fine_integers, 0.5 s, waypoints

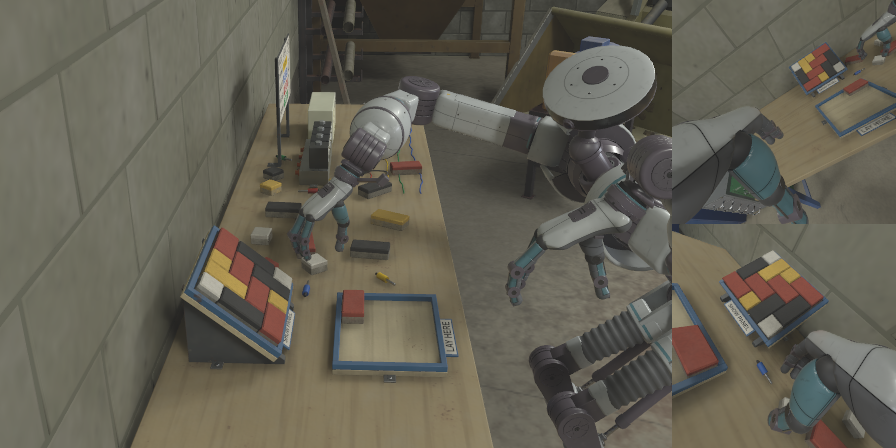R 799 79 86, 0 -1 -100, 91 41 0, 66, tips 21 15 153, 30 101 155, 6 102 155. L 414 624 290, 0 0 -100, -100 0 0, 119, tips 21 14 152, 30 -130 154, 6 -130 154. Base. Camera 792 1681 914, -1 -90 -43, -100 1 0
79882,7880,8639,17042,26326,-42,6628,2126,1470,15329,3003,10119,15505,576,10158,15452,41420,62376,29016,-22211,22214,-20,11900,2136,1354,15193,2990,-12961,15359,575,-13012,15448,0,0,0

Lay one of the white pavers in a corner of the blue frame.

81911,2900,7139,15150,27508,56,6660,2134,1483,15332,3000,10142,15506,578,10174,15452,41416,62388,29046,-22209,22209,-1,11900,2136,1354,15193,2990,-12961,15359,575,-13012,15448,0,5,2
